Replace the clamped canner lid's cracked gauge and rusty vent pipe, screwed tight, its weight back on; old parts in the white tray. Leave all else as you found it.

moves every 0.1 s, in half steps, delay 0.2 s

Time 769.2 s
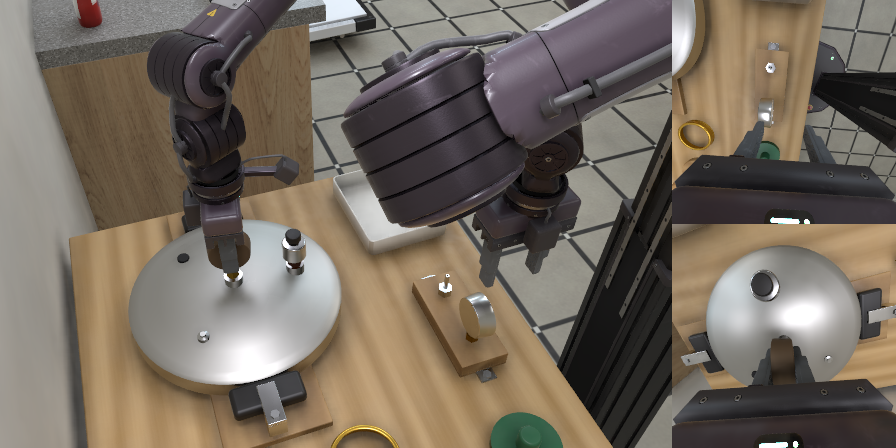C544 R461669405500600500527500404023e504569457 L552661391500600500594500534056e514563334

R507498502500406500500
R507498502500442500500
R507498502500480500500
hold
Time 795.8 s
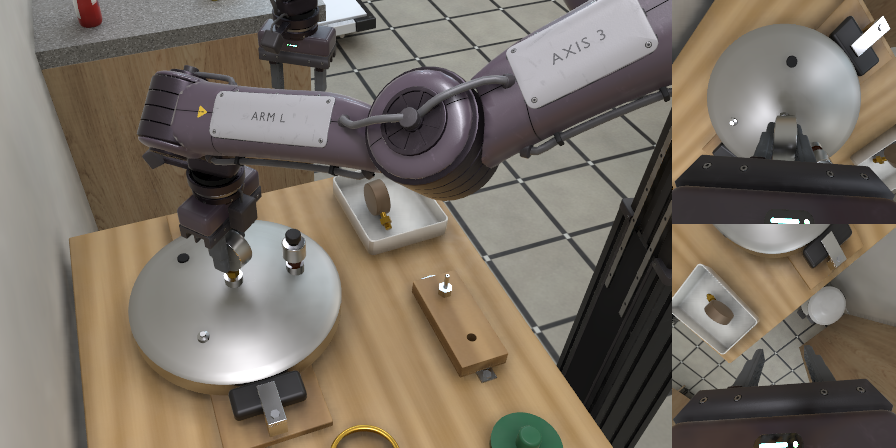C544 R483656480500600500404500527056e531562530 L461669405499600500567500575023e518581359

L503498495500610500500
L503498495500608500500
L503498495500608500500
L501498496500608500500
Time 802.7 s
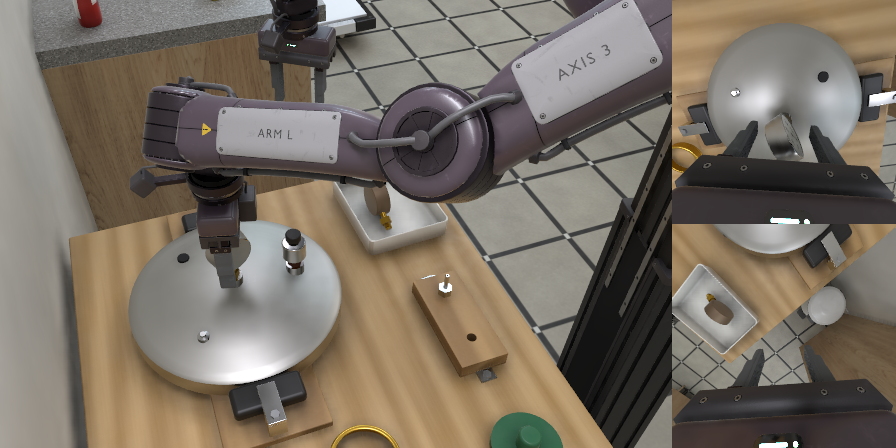C544 R483656480500600500404500527056e531562530 L461669405500600500472500596073e522586360

L503498497501478502500
hold
hold
L502496499500502500500
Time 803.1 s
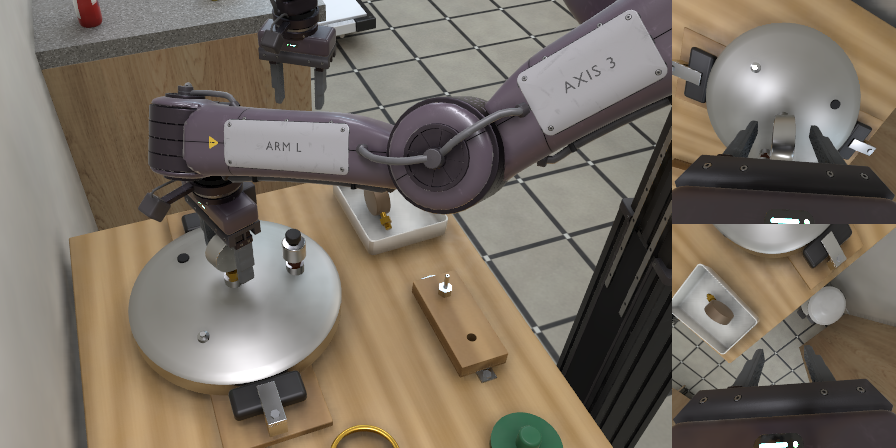C544 R483656480500600500404500527056e531562530 L461670405500600500437500578073e524589361

hold
L504498499500500500460
L503498497500500500460
L503498497500500500460
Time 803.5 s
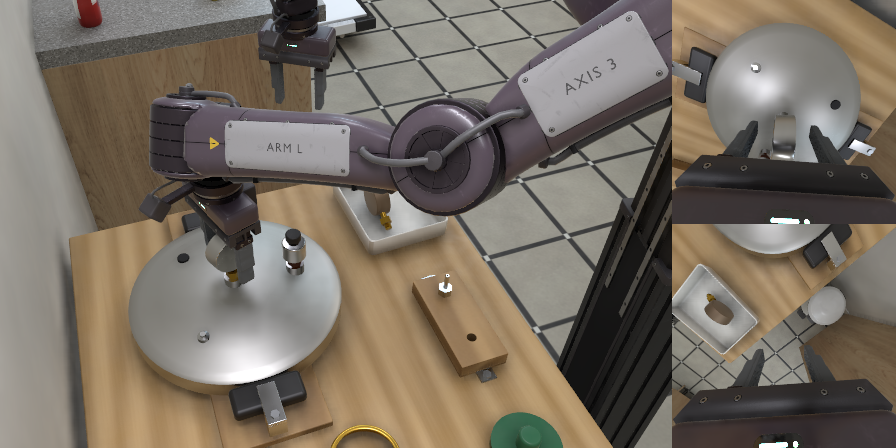C544 R483656480500600500404500527056e531562530 L461669405500600500438500578073e523588361

hold
hold
L503498497500500500460
L503498497500500500460
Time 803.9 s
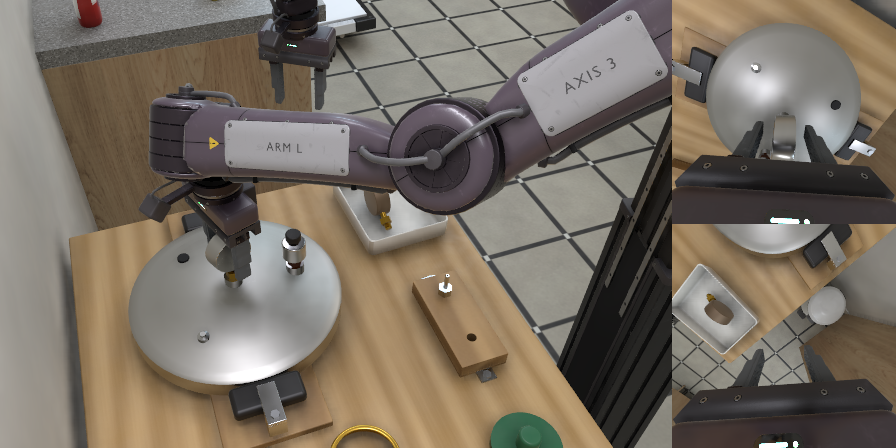C544 R483656480500600500404500527056e531562530 L461670405500600500438500578043e523588361

L504498499500500500466
hold
hold
hold
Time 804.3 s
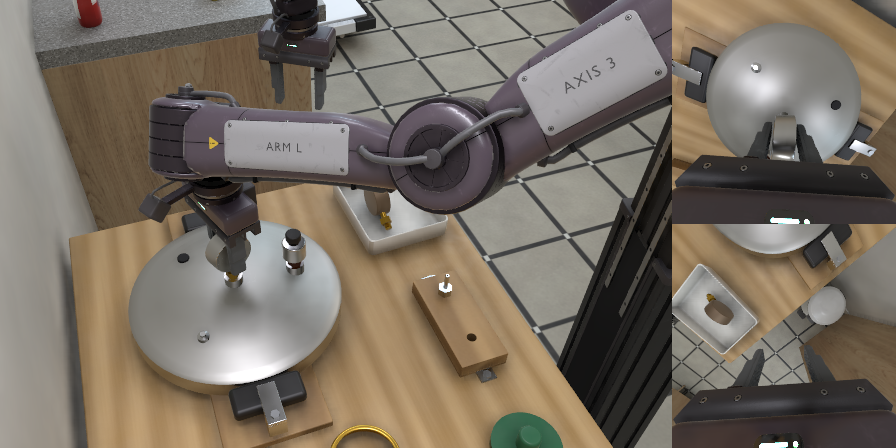C544 R483656480500600500404500527056e531562530 L461670405500600500438500578032e523588361

hold
L502496499500524500500
L502498499500566500500
L502498499500594500500
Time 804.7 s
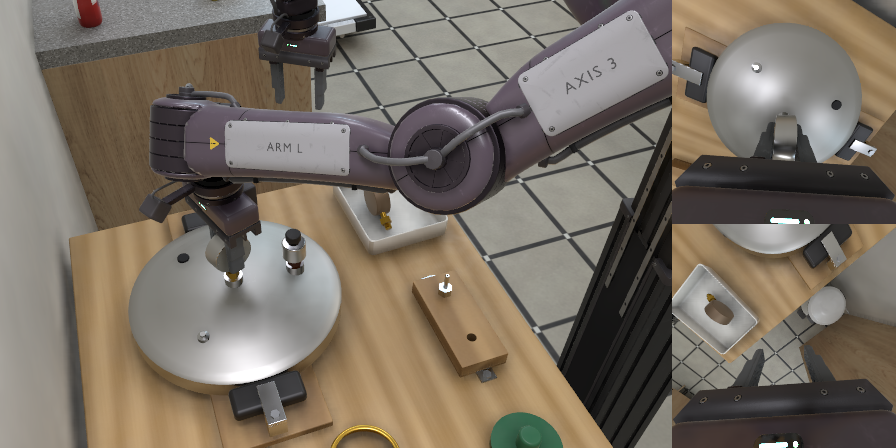C544 R483656480500600500404500527056e531562530 L461670405500600499444500583023e523588361

L504498499500604500500
L503498497500604500500
L503498497500602500500
L503498497500602500500
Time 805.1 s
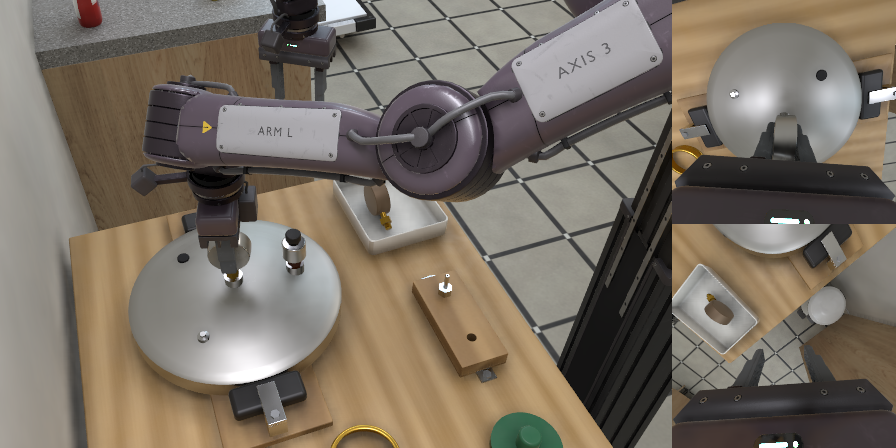C544 R483656480500600500404500527056e531562530 L461670405500600500506500600023e521585360

L503498497500604500500
L503498497500604500500
L503498497500602500500
L503498497500602500500e483472507
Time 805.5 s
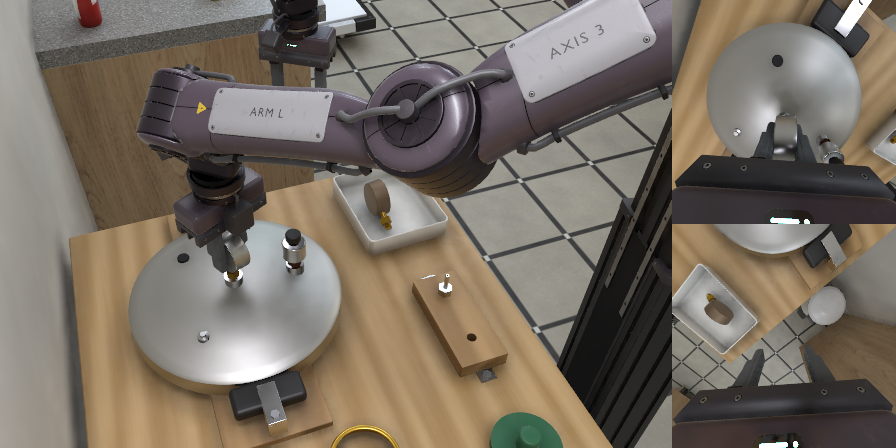C544 R483656480500600500404500527056e531562530 L461670405500600500581500558023e518580359

L503498497500604500500
L501498496500604500500
L501498496500602500500
L501498496500602500500
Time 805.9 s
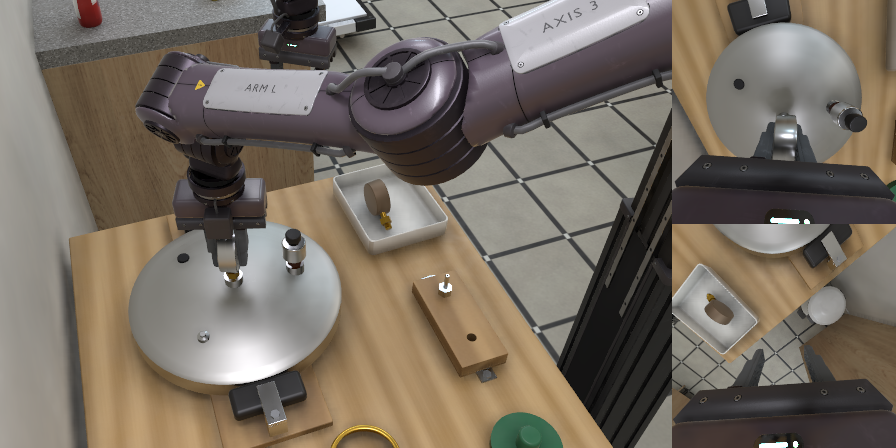C544 R483656480500600500404500527056e531562530 L461670405500600500600500492023e515577359

L501498496500604500500
L501498496500604500500
L501498496500602500500
L501498496500602500500
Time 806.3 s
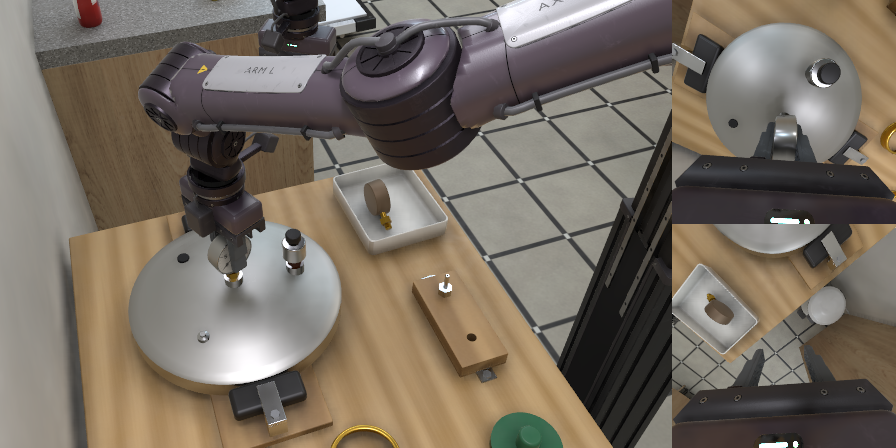C544 R483656480500600500404500527056e531562530 L461670405500600500556500417023e513572360

L499498498500602500500
L499498498500602500500
L499498498500604500500
L499498498500604500500
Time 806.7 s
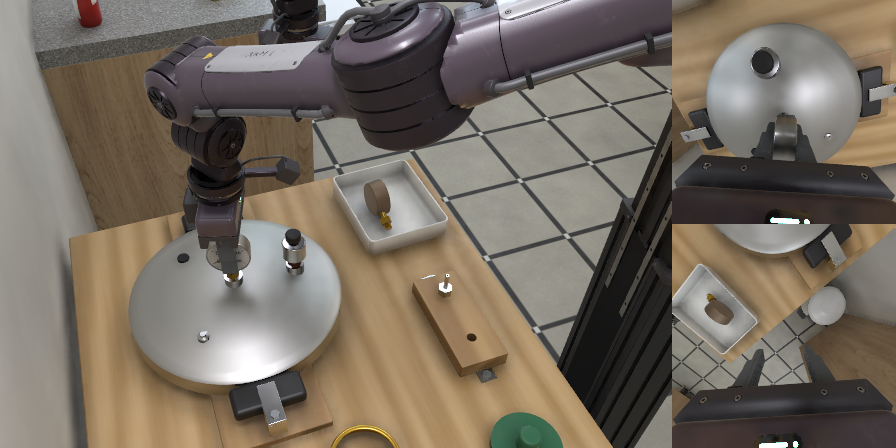C544 R483656480500600500404500527056e531562530 L461670405500600500481500402023e511568361

L499498498500602500500
L499498498500602500500
L499498498500604500500
L500498500500604500500
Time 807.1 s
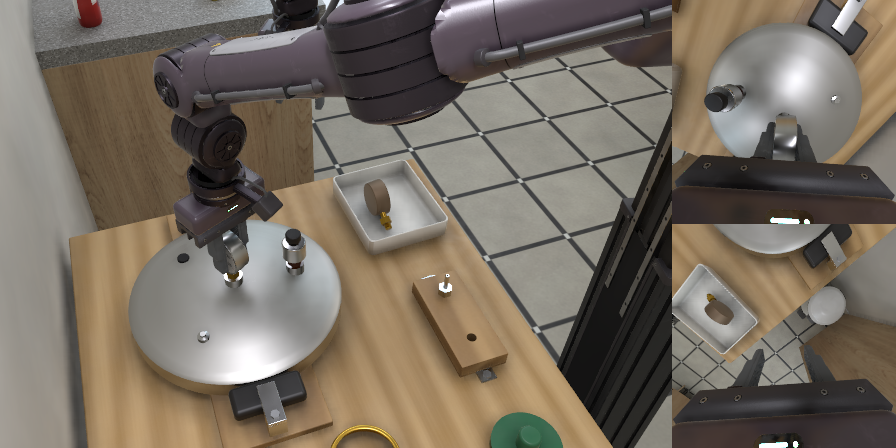C544 R483656480500600500404500527056e531562530 L461670405500600500417500444023e509563362

L502498499500602500500
L502498499500604500500
L502498499500604500500
L502498499500604500500
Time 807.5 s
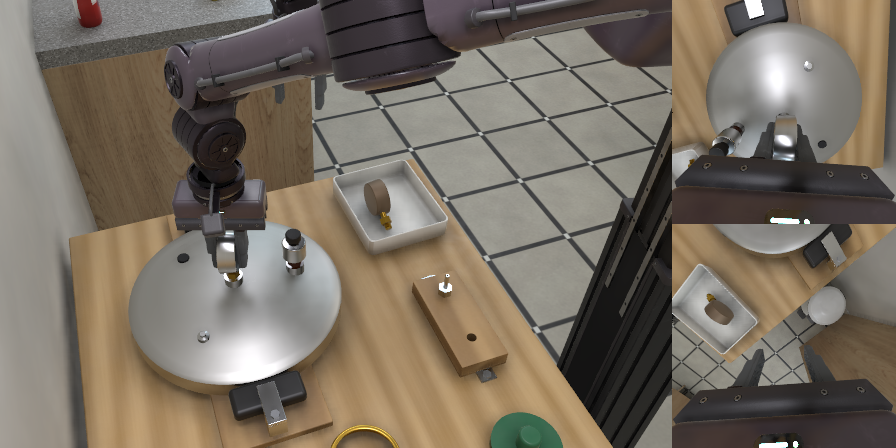C544 R483656480500600500404500527056e531562530 L461670405500600500402500520023e508558364

L502498499500602500500
L502498499500580500500
L504498499500540500500
hold
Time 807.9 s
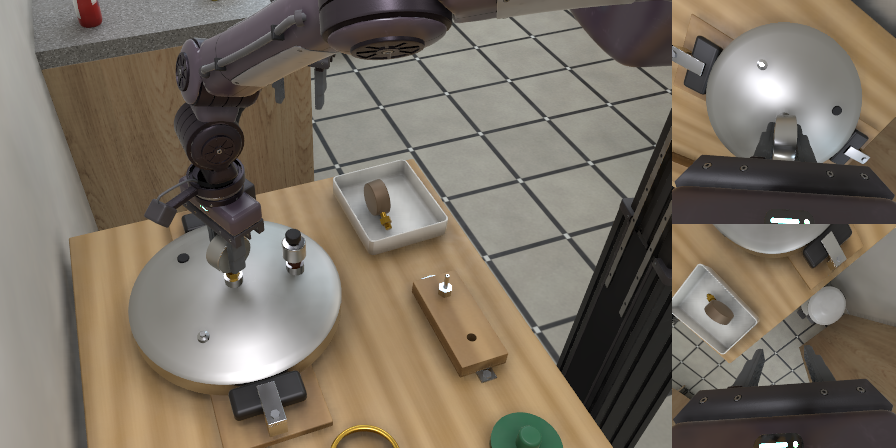C544 R483656480500600500404500527056e531562530 L461670404500600499436500577025e507553366

hold
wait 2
L504498499500512500534
hold
hold
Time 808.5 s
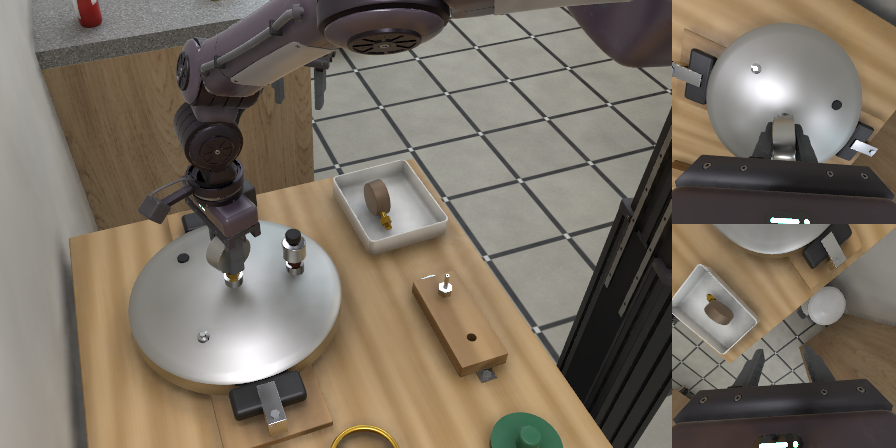C544 R483656480500600500404500527056e531562530 L461670404500600500439500579025e507553367

hold
hold
hold
L503494497
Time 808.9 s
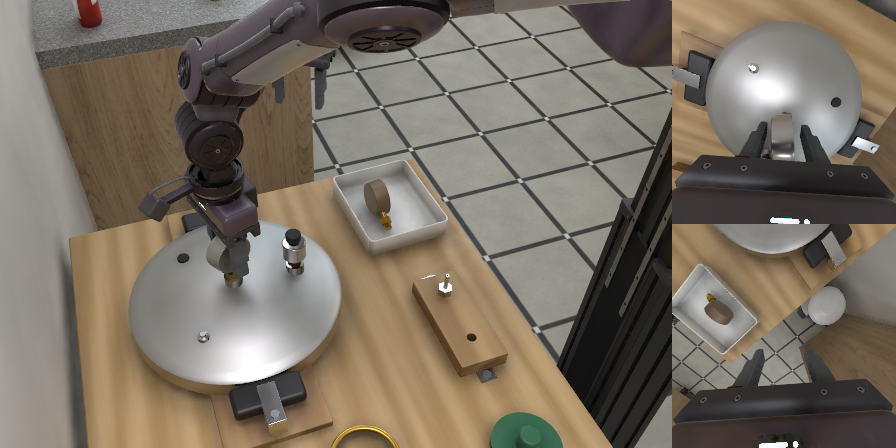C544 R483656480500600500404500527056e531562530 L461670405500600500442500581054e507552367

L503470497
L503444497
L508426498500492500500
L518424503502476499500
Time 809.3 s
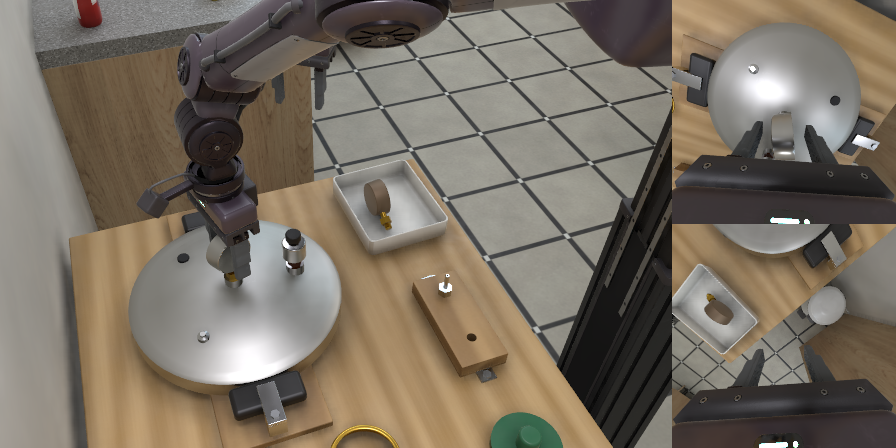C544 R483656480500600500404500527056e531562530 L461667405500600500443500582059e507550366

L531452508500450500500
L545486512500426500500
L553504516500416500500
L551504517500414500500
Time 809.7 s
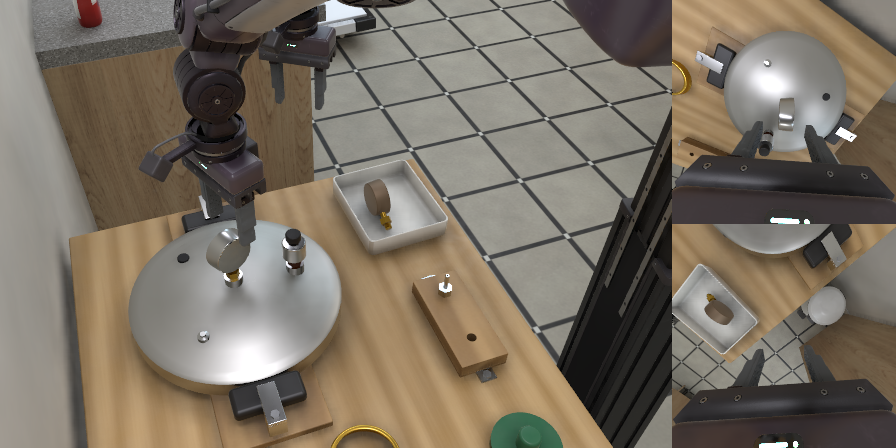C544 R483656480500600500404500527056e531562530 L464653406499600500428500569059e505540359

L551504517500414500500
L550506515500414500500
L548520513500422500500
L538536510500436500500
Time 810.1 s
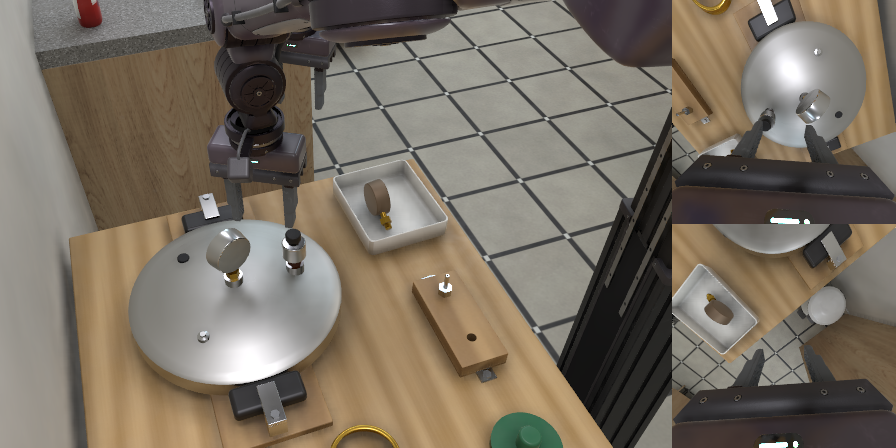C544 R483656480500600500404500527056e531562530 L476654411500600500400500502059e506548353

L523554506500462500500
L509566502
L504558499502498499500
L501540498
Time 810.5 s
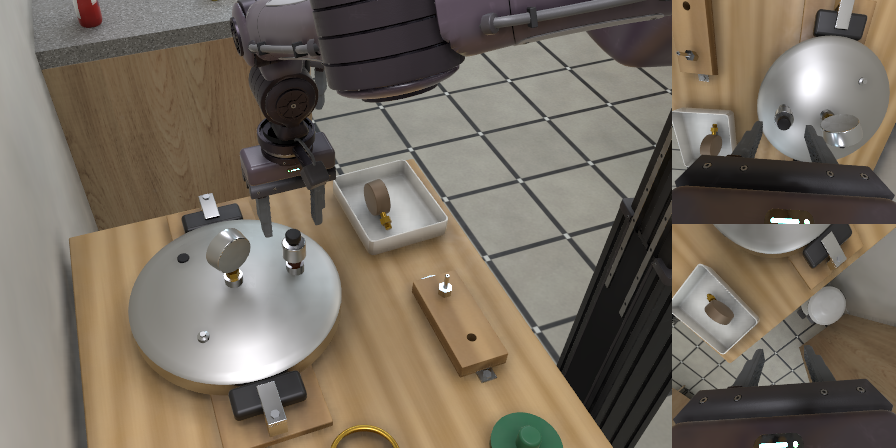C544 R483656480500600500404500527056e531562530 L483664413500600499407500464059e508558355

L501520498
hold
hold
hold
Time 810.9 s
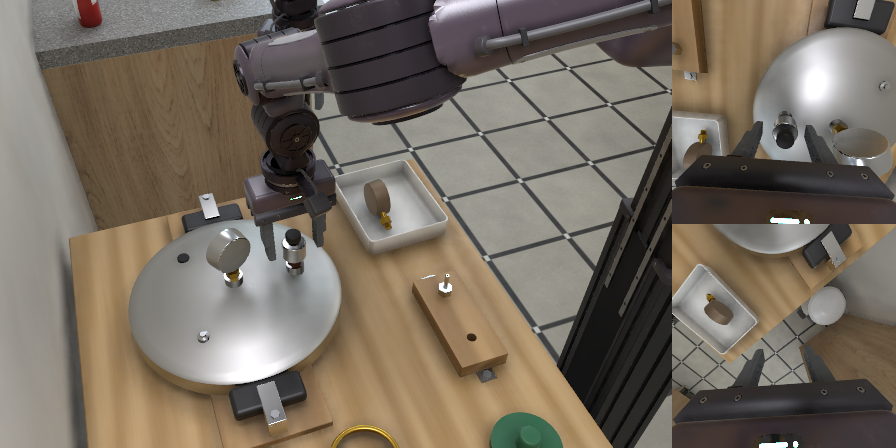C544 R483656480500600500404500527056e531562530 L483672413500600500407500463059e509561356

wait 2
R502498499500500500480 L503498497500500500460
L503498497500500500460
R503498497 L501498498500500500460
hold
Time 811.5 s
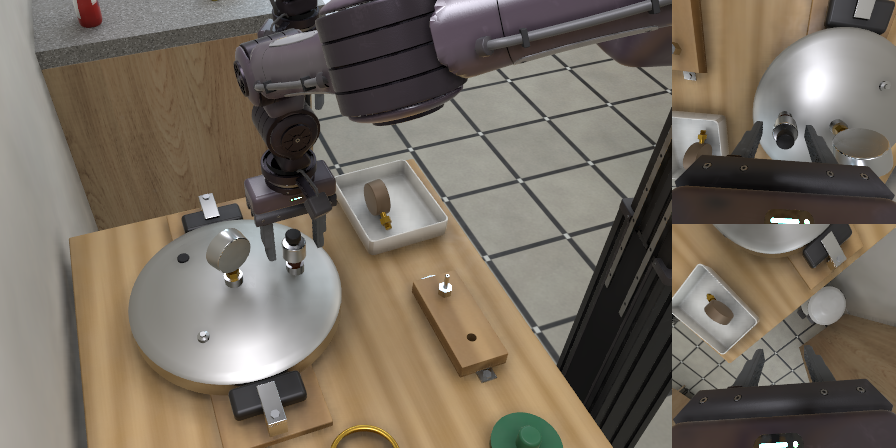C544 R483656480500600500404500527056e531562530 L483672413500600500407500464059e509561356

L504498499500500500460
L504498499501500502465
hold
L504498499500500500500
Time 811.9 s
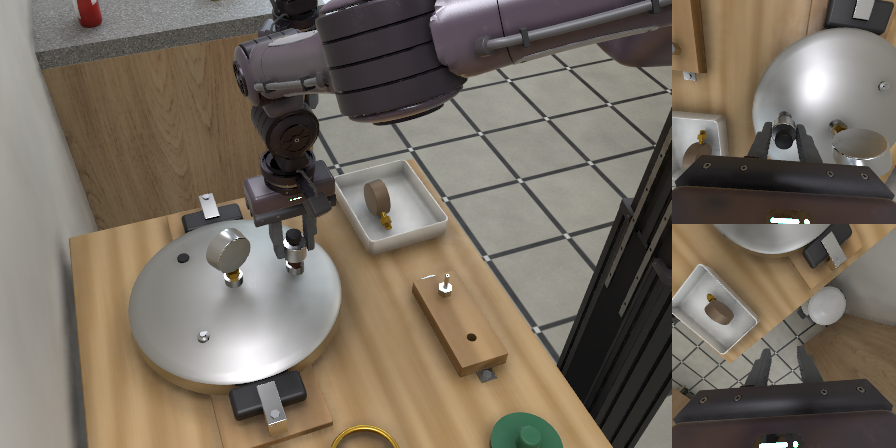C544 R483656480500600500404500527036e531562530 L482672413500600500407500463033e509561356

L504488499
L504466499
R502498487500506500500 L506442492
R504498463500516500500 L511424480
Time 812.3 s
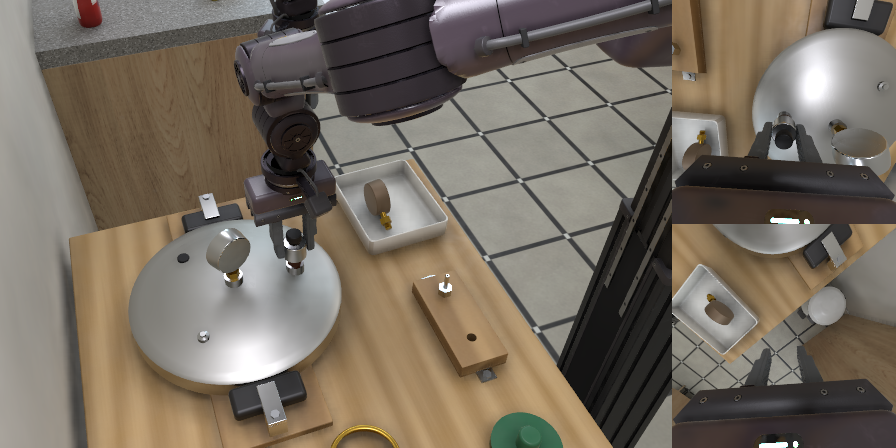C544 R483656480500600500404500527036e531562530 L482671413500600500407500463032e508561356

R502500435500526500500 L520432455
R501502412500534500500e450516450 L532458424
R502504399502540499500e438506439 L539480405
R501504396502542499500e434498432 L542490400
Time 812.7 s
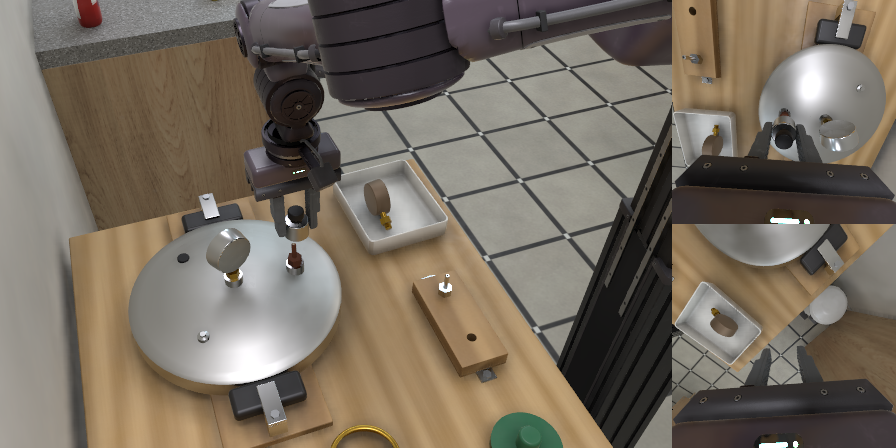C544 R483656470500600499409500541036e525565523 L486656406500600500407500464032e508551342

R501504398500544500500e439498428 L544494402
R500502400500544500500e446500422 L543494404
R503504401500542500500e448496415 L544494408
R504504401500542500500e455498411 L545494406
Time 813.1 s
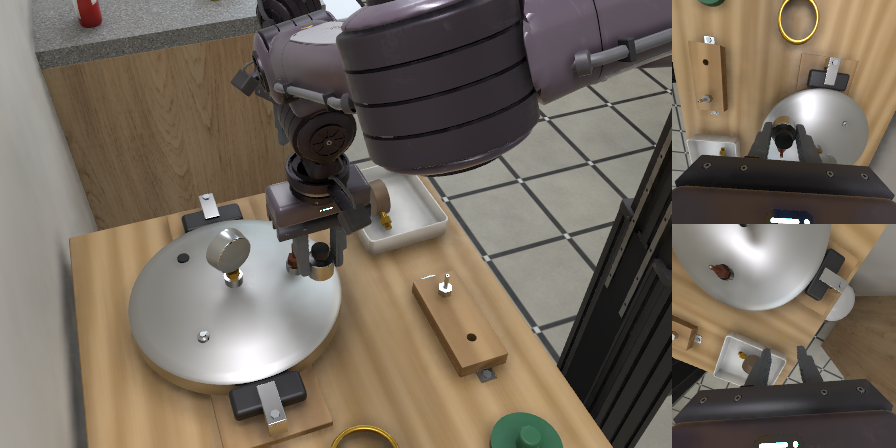C544 R482657450500600500424500565036e514565512 L493655387500600500407500463032e514548326

R503504401500542500500e463500409 L543494404
R501502402500542500500e471500406 L543494404
R501502416499536502500e483506420 L538496416
R501502439499526502500 L530496437
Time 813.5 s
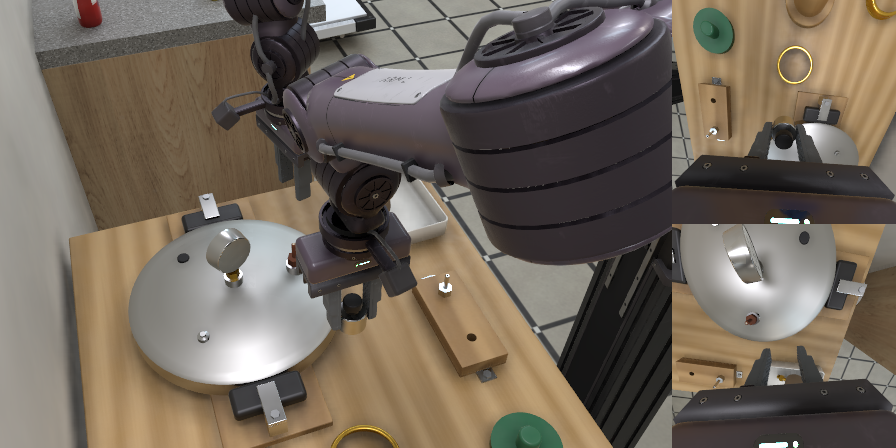C544 R482659425501600500452500588036e503565488 L504654363500600500407500464032e530543303

R503502468498516501500 L518496463
R502498491 L507496490
hold
R501498504500500500500
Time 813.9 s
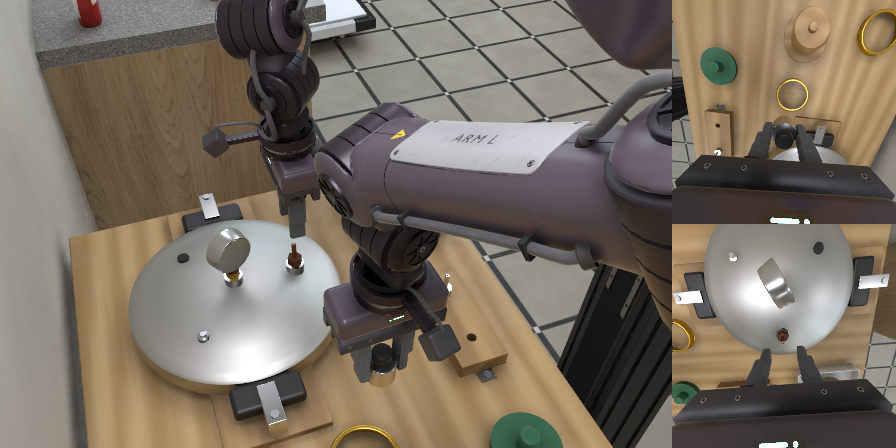C544 R483659413500600500467500595036e502566480 L509653350500600500407500463032e538542297

L502498501
hold
R504512499
R502538501
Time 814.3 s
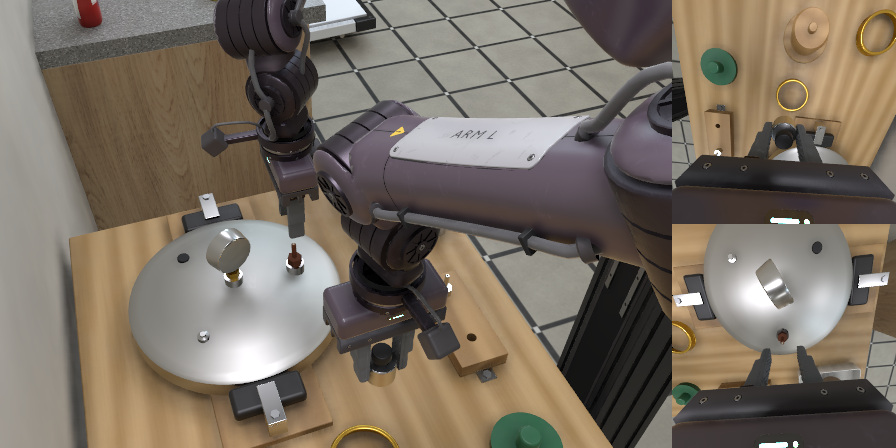C544 R482659413500600500468500595036e502566479 L509653351500600500407500464032e539542297

R502558501498498501500
R502566501
R502560501
R502544501
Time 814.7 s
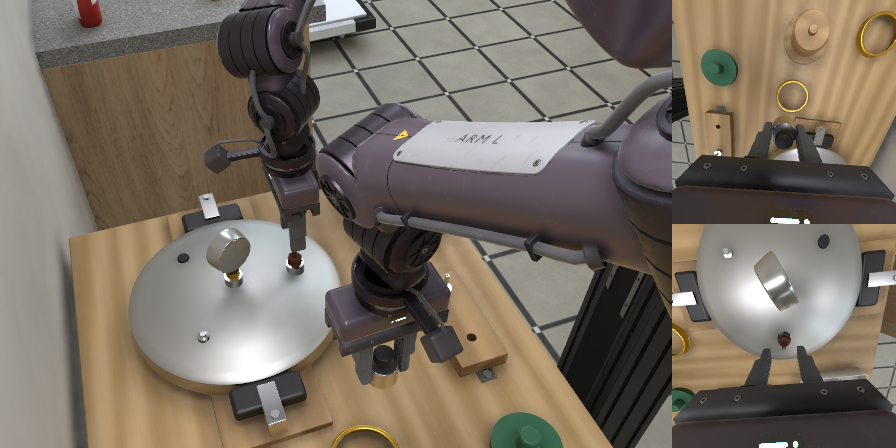C544 R482667412500600500467500595036e504570478 L509653350500600500407500463032e539542297

R502524501
R504508501
R502500501
R501498504500500500500
